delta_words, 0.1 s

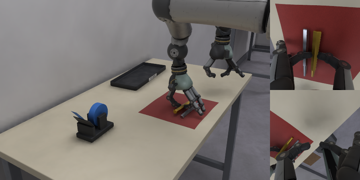R 349 414 1108, -1 100 1, 98 1 17, 23, tips 0 -21 129, 23 102 129, 0 19 131, -23 100 132. L 181 498 984, 11 99 -8, -81 14 57, 10, tips 0 14 129, 23 -87 141, 0 -14 130, -23 -78 145. Base. Camera 510, -1 39 92, 100 2 0

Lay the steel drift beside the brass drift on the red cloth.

R left 1 near 1 tipaway 0 open 1t500500500i500500500m500500500r500503497 L left 1 down 6 tipaway 0 close 10t500491494i500498499m500513492r500500500 B500500500
